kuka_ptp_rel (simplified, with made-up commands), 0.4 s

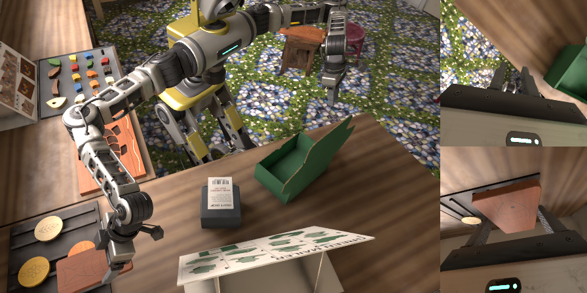R joints 110 87 -113 81 59 -96 -75, 326 -675 133, -20 -51 -84, 93 -38 1, 89. L joints 94 56 -87 120 -99 90 -107, 429 219 152, 25 4 -97, 17 -99 0, 30. Torso joints 282. Base. Camera 703 -662 867, -44 46 -77, 72 70 0

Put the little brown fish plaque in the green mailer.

R: PTP_REL {A1 -2.87, A2 -5.65, A3 1.81, A4 16.89, A5 5.31, A6 -8.57, A7 19.00}
R: GRIP(80.0)
L: PTP_REL {A1 -0.29, A2 0.03, A3 -0.18, A4 0.04, A5 -0.33, A6 -0.28, A7 0.05}
SET_torso({t1 2.5})
